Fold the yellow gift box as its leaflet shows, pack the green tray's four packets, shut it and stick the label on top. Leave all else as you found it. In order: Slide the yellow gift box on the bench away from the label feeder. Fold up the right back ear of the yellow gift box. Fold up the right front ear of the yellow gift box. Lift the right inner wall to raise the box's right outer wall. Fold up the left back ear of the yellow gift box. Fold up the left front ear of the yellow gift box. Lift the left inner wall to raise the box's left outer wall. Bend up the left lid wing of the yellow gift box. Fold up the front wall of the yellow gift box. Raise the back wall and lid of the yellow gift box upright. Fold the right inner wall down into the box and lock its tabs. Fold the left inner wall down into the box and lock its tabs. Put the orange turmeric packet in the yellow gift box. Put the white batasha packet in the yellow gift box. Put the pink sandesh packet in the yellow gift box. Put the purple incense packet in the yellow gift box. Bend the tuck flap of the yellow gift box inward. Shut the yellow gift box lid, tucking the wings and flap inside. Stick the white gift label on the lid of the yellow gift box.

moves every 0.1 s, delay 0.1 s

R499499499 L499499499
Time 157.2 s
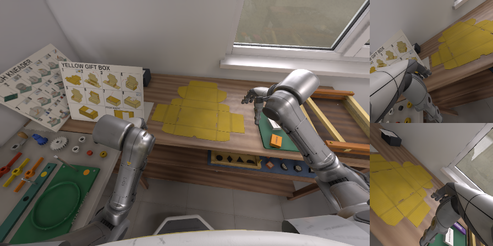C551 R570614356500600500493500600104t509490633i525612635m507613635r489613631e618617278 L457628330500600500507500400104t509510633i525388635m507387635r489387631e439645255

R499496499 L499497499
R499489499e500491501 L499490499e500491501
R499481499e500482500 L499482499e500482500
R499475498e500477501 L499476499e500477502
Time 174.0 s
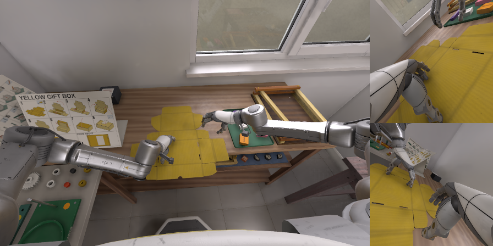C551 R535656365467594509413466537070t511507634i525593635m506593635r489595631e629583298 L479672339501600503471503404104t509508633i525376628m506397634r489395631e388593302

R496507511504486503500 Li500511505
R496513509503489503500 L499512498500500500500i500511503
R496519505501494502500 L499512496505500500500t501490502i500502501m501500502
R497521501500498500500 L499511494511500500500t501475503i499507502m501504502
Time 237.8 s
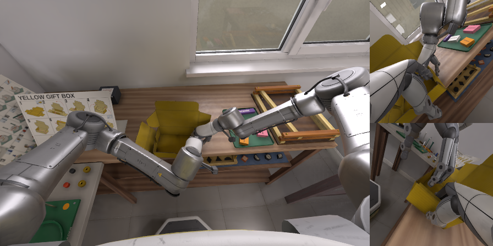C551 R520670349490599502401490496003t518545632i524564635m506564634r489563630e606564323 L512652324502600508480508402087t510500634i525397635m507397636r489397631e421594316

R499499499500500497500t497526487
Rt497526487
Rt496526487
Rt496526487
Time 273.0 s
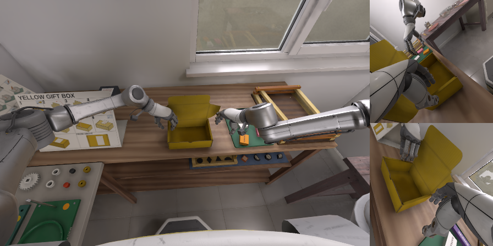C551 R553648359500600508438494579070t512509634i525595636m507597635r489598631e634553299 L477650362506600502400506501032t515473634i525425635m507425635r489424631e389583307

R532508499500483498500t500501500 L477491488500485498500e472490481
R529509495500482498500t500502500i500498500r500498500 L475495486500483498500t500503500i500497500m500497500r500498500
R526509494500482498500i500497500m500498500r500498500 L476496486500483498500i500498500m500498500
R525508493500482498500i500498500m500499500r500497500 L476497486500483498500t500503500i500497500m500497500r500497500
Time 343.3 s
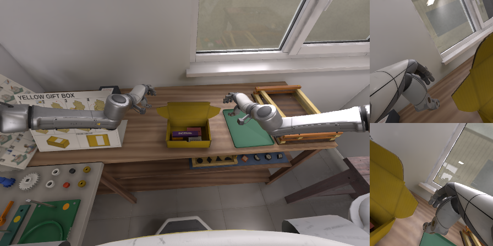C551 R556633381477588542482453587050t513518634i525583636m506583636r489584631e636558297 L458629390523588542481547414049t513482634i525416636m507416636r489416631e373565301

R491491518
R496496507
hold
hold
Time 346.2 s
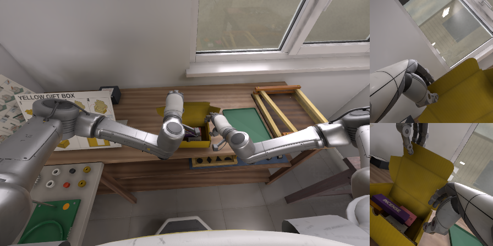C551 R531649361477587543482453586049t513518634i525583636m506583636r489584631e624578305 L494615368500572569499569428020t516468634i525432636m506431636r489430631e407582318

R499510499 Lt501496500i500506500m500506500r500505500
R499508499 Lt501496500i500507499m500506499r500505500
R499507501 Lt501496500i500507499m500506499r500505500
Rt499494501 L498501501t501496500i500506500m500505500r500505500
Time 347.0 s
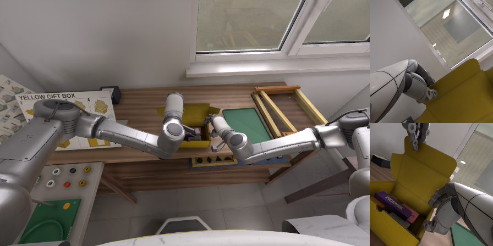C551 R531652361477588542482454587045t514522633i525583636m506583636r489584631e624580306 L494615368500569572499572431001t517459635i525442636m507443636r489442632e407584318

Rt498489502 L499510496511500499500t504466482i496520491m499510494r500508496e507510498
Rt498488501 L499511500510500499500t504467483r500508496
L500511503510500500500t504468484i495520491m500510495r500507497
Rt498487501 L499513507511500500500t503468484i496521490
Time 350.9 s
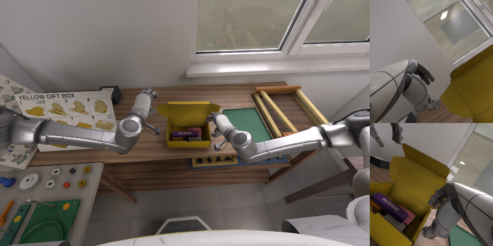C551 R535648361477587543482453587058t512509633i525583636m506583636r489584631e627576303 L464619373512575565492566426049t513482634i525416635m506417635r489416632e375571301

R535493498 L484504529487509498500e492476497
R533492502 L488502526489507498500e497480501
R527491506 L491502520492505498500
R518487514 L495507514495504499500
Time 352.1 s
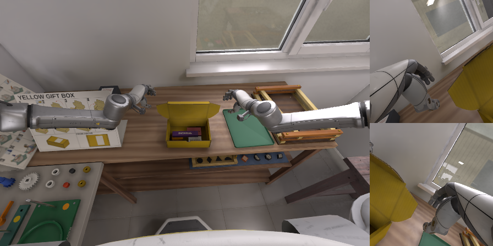C551 R555631385476587542482453587049t513518634i525583636m506583636r489584631e635556299 L458629390523587542481547414049t513482634i525416635m506417635r489416632e373563301

R497497505
hold
hold
L500499499
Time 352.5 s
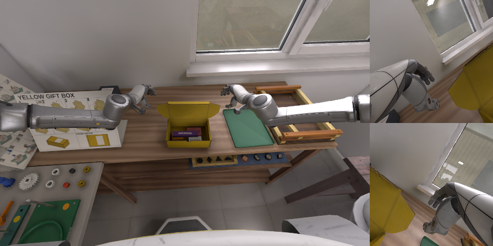C551 R553629389477587542482453587049t513518634i525583636m506583636r489584631e633556301 L458629390523587543481547414049t513482634i525416635m506417635r489416632e374563301

hold
R492500500 L507499500
R479500501 L520499501
R476500497 L524500498e516502514
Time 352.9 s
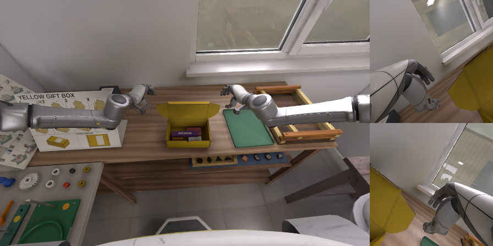C551 R552629389477587543482453586049t513518634i525583636m506583636r489584631e632556302 L459629390523587543481547414049t513482634i525416635m506417635r489416632e374564302

R484502490 L516502490
R492503484 L508503484
R494504481e500503500 L505504481
R493505482 L505505482
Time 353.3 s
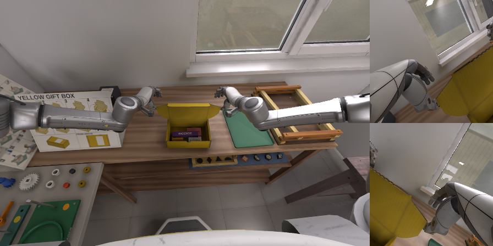C551 R545631386477587543482453586050t513518634i525583636m506583636r489584631e629558305 L466630387523588543481547414050t513483634i525416635m506417635r489416632e378565304

R492507484 L507507483t500498500
R490508485 L508508485
R488507486t500501500 L510508486e505506503
R487507487500500500500 L511508488t500497500
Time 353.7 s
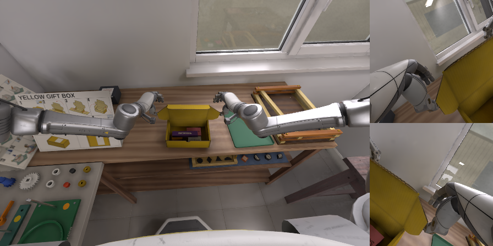C551 R542633380477587543482453586050t513517634i525583636m506583636r489584631e629560305 L469633381523587543481547414051t513483634i525416635m506417635r489416632e377568304

R487506488500499500500t500502500 L513506489500501499500
R487505491499496502500 L513505491498504498500
R488502495497490505500e501500499 L510502495497510495500
R490500497496485507500 L508500497496514493500
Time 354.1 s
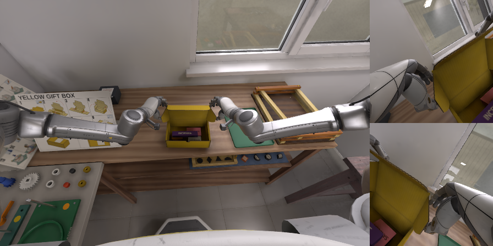C551 R537636375475588541480454586049t513518634i525583636m506583636r489584631e628563306 L474636376525588541479546414049t513481634i525416635m506417635r489416632e379571305

R492499498495484508500 L506500498495516492500
R493500498494484508500 L506500498495517492500
R493499499494484508500 L506499499495516492500
R493500500495488508500 L507500499495512492500t500501500
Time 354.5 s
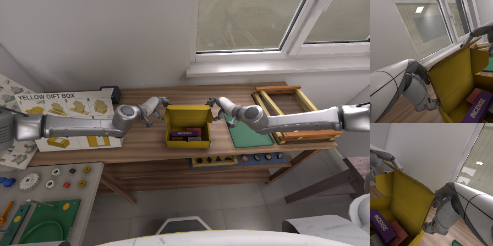C551 R532636374457586527465457583050t513517634i525583636m506583636r489584631e631566302 L478636375543586527464543417048t513481634i525416635m506417635r489416632e376574300

R492502501496495508500 L509502500495506491500
R492502500497499507500 L509501500497501493500
Rt501503500 L504500500
hold
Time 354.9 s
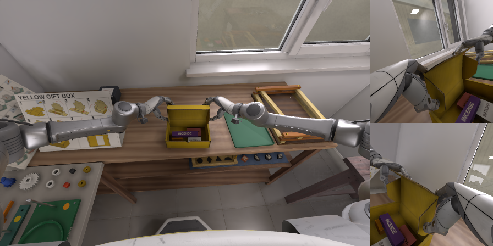C551 R529637374446583516460458581050t513517634i525583636m506583636r489584631e631582295 L482637375554583516459542419050t513482634i525416635m506417635r489416632e376583297

Rt501503499 Lt500499500
L501500499
hold
R497502496501496499500 L501503496501503500500
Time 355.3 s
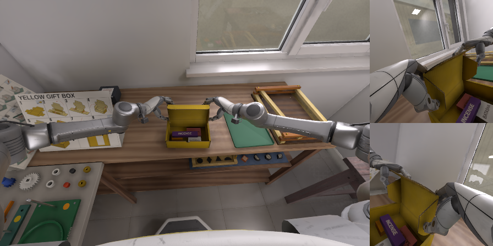C551 R529637374445582516460458582049t513518634i525583636m506583636r489584631e631583294 L482637375555582516460542419050t513483634i525416635m506417635r489416632e377584297

R495508490503490497500 L502508491503510502500
R495512486505486497500 L502512487505514504500
R496513486506486497500t500501501 L502513486505515504500t500498500
R496513487506488497500 L503512487505513503500
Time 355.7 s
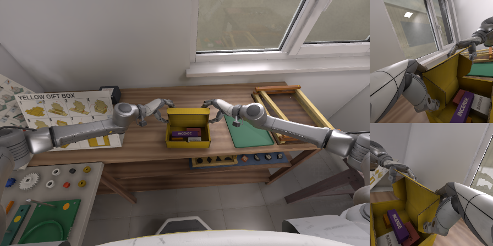C551 R527640371446583512449456574049t513519633i525584636m506583636r489584631e630593289 L483640372554584512449544426050t513483634i525416635m506417635r489416632e377589294

R496513488505491497500 L502512489506510503500
R496515489507494496500 L501514490507507503500i500501500
R497517489510496496500 L501516489510504504500
R502510490509498497500i501497500 L500514490511498502500
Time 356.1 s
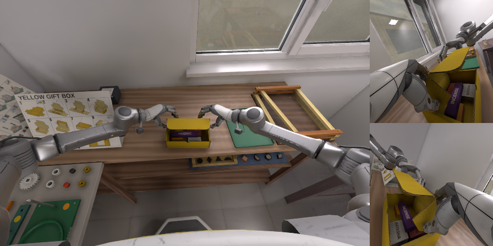C551 R526646366449585513437453562051t513517634i524585636m506583636r489584631e627602284 L483646367551585512436547440051t513483634i525415635m506417635r489416632e379597291

R510494493505500498500 L497506495510491498500t500497500i500502500
R513482495502501499500i500496499 L495501499508487496500i500503500
R510478494500503499500 L495501500508485495500
R504477491500505498500t500499500i500501500m500501500r500501500 L495504500506488496500t500498500i499504500
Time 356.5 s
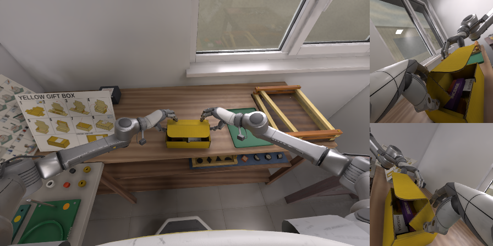C551 R530644363452585520435450557047t513519634i525582635m506583636r489584631e632600280 L482649366550581531444557440050t513482634i525415636m506417635r489416632e381612277

R498473488501507498500t500498500 L497507500503494498500
R495471486502507499500e514428531 L498508500
R496474487501507499500i500501500e506429531 L499507500500499500500t500501500
R495479488500507498500e499445525 Lt499504501i500506499
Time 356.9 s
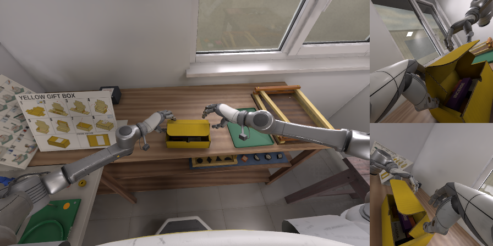C551 R530632359456586527440449562050t513518634i525583635m506584636r489585631e638571292 L481651367549578539450562439045t514476634i525413636m506417635r489416632e383618272

R492485489501507498500e493462522 Lt499506501i500507499
R487490490501508498500e489479521 Lt499508501i500508499
R481495492501508498500e485491523 Lt498509501i500509499
R474498491501510497500t500499500i500501500m500501500r500501500 Lt498510501
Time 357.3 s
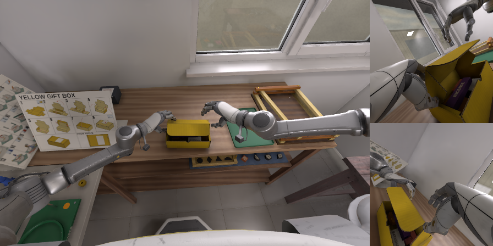C551 R527626355461586532446450568050t513518634i525584635m506584636r489585631e635560298 L481651367549578539451561438045t514476633i525413635m506417635r489416632e383617273

R463499489502513496500 Lt498511501i500509499
R460500487503514496500 Lt498511501i500509499
R466500488502512496500e457526532 Lt498512501i500509499
R474500491502509497500t500499500i500501500e463519525 Lt498513501i499510500
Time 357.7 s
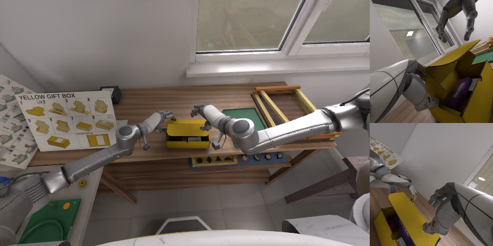C551 R514626352471587540457450575052t513517634i525585635m506585636r489585631e622566312 L481651367549578539451561438045t514477634i525415635m506417635r489416632e382617273

R480500494502507498500 Lt498514501
R485502495501505499500 Lt497515501
R489507496501504500500 Lt497516501
R493508497 Li500509499
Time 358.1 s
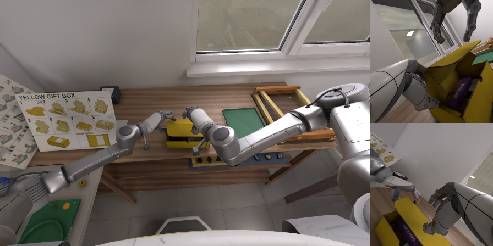C551 R505627349479587545464450579053t513516634i525585635m506585636r489586631e609573320 L481650367549578539451561438045t514478634i525416636m506417635r489416632e383617273

R497504499500501500500 Lt497517500
R499501500 Li499509498
Lt497518500
Lt497518500
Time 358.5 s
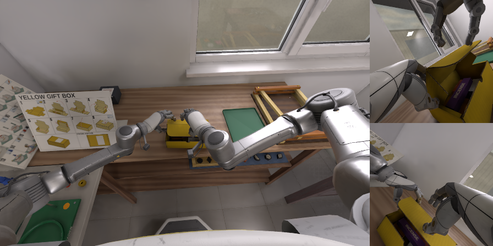C551 R503629348480587546466450580053t513516634i525585635m506585636r489586631e606577321 L481650367549578539451561438046t514479634i525417636m506417635r489416632e383617273

Lt497519500
Li500507499
R500500500 Lt497520500
hold
Lt497521500
R500499500
Lt496522500i500506499
hold
R499501501 Lt496523500
R500504503501500500500
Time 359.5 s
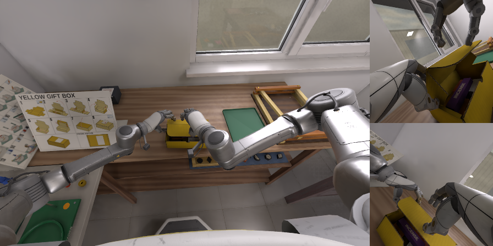C551 R503629349480587546466450580053t513516634i525585635m506585636r489586631e606577321 L481650367549578539451561438046t514480634i525418635m506417635r489416632e382616273

R500506503 Lt496524500i500505500
R500508503501500500500 Lt496524499
R500511504e497504500
R500513506501501501500e497505500
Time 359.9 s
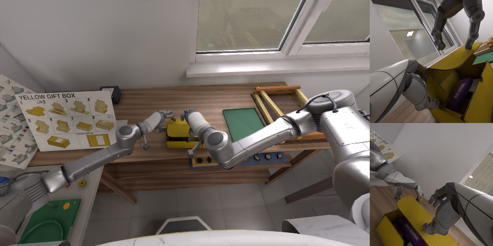C551 R503632350480586547465449579053t513516634i525585635m506585636r489586631e606579320 L481650367549578539451561438046t514480634i525418636m506417635r489416632e382616274

R499513508500500500500 Lt498511500m500501500r500502500
R499513510498500499500 Lt499494499i499509498m500504499r500505500
R499512512495500498500 Lt501482496i499514497m500507498r500506500
R499512513494500497500 Lt500483496i499515497
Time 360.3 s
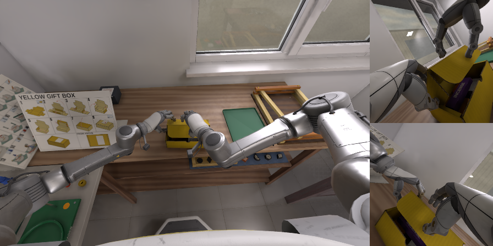C551 R503637353480587546466450580054t513515634i525585635m506585636r489586631e605580321 L481651367549578539450561438043t514477633i525418635m506418635r489418632e382616273

R500511510494500497500t501504499 Lt499491499i499514498m500505500r500503500
R500511503495500498500t501506499e495495504 L500501499t498502501i499510499r500505500
R499511499495500498500t501507500 Lt497505501i499507499m500500501r500505500
R498511498496500498500t501507500 Lt497506501i500505500
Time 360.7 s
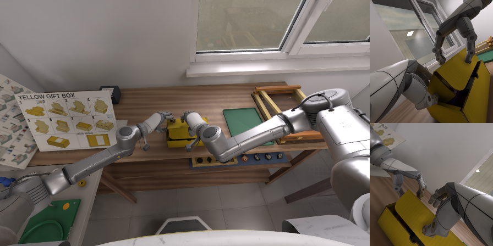C551 R504643356484591537464459584057t512512634i525585635m506585636r489586631e604578321 L481652367549578539451561438030t515470633i525423635m506425634r489424632e384618271

R499511497t501507500 Lt498503501i500505500m500501501r500504500
R500512497t501507500 Lt497504501i500504500
R501513496503500501500 Lt498504501i500503500m500501500
R501513495506500503500 Li500501500
